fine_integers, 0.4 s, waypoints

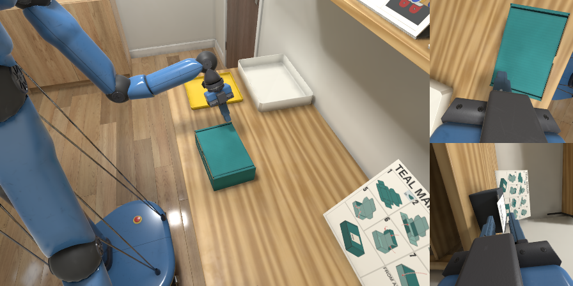R 338 -553 77, 96 24 -10, 10 2 99, 32. L 574 92 151, 22 -39 -89, -97 -12 -19, 0. Base. Camera 323 -628 867, 18 64 -75, 96 -28 -2
33790,-55327,7741,11482,14747,13314,3247,57442,9195,15143,21478,-19914,6663,0,0,0,0

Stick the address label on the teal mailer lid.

34835,-55006,7580,11515,14762,13275,3247,57441,9233,15137,21475,-19911,6665,46,20,10,1
